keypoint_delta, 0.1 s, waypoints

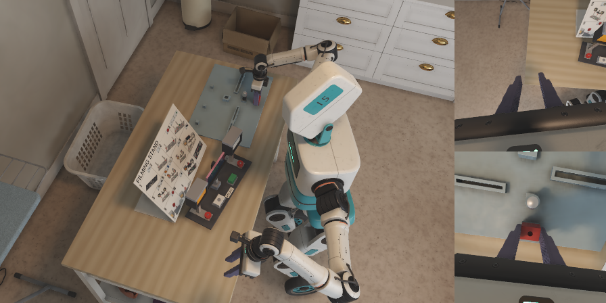R 180 1745 1499, 1 100 0, 29 0 96, 40. L 29 1400 500, -43 90 4, 11 1 99, 39. Base. Camera 1780, 1 83 56, 100 -2 0

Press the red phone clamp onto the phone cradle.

R500499500509500529491501469 L501499500500501501500501501 B499500500
